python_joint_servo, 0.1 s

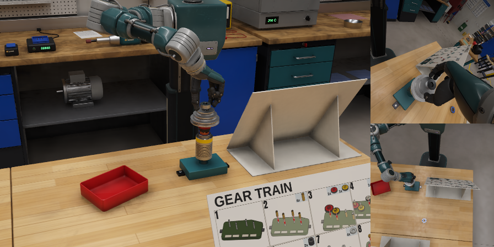R joints 108 35 -110 78 142 -78 -84, 540 -80 1088, 1 -1 -100, -46 89 -1, 45, tips 15 16 124, 24 77 126, 6 77 125, -10 41 66, -22 39 60. Torso joints 736. Base. Camera 1737 -421 1583, -89 21 -41, 22 97 1
arm.servo_j([1.879, 0.618, -1.926, 1.363, 2.483, -1.357, -1.473])
arm.gripper.move(0.045)
arm.move_thumb(0.015, 0.016, 0.124)
arm.move_index(0.024, 0.077, 0.126)
arm.move_middle(0.006, 0.077, 0.125)
arm.move_ring(-0.010, 0.041, 0.066)
arm.move_little(-0.022, 0.039, 0.060)
torso.move(0.736)
base.move(0.000, 0.000, 0.000)

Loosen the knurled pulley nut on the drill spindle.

arm.servo_j([1.976, 0.747, -2.017, 1.591, 2.396, -0.996, -1.011])
arm.move_index(0.024, 0.077, 0.125)
arm.move_middle(0.006, 0.077, 0.126)
arm.move_little(-0.021, 0.039, 0.060)
